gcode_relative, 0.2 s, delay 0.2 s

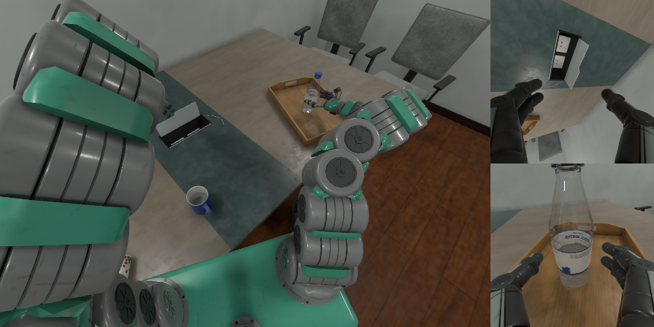R 734 -611 855, 93 27 -26, 28 -96 0, 89, tips 0 -53 146, 12 52 147, -12 52 147. L 675 117 1028, 54 -8 -84, 67 64 37, 89, tips 0 54 146, 12 -53 147, -12 -53 147. Camera 19 -21 1481, 55 -17 -82, -29 -96 0

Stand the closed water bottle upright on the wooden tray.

T1 G91 G1 X-30.8 Y-8.8 Z22.2 A0.0 B0.0 C0.0 S99.7
T2 G91 G1 X-0.2 Y-0.8 Z0.0 A0.0 B0.0 C0.0 S89.6
